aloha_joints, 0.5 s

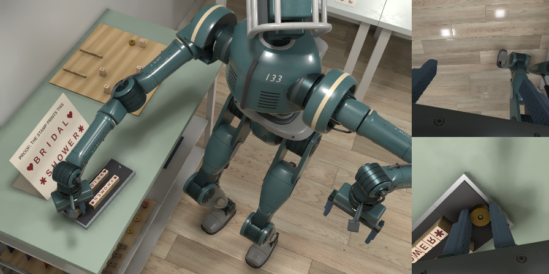R joints 69 15 -63 29 -118 81 -55, 633 -249 37, 1 0 -100, 92 -40 1, 25. L joints -42 84 68 120 100 -115 27, 296 433 302, 0 0 -100, 0 -100 0, 110. Torso joints 380. Base. Camera 1044 499 1456, -50 -35 -79, -63 78 5
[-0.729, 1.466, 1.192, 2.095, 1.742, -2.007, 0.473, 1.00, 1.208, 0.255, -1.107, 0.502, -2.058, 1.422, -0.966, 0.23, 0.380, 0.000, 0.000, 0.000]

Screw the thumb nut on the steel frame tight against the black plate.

[-0.728, 1.466, 1.192, 2.095, 1.742, -2.007, 0.474, 1.00, 1.203, 0.251, -1.082, 0.500, -2.085, 1.431, -0.326, 0.11, 0.380, 0.000, 0.000, 0.000]
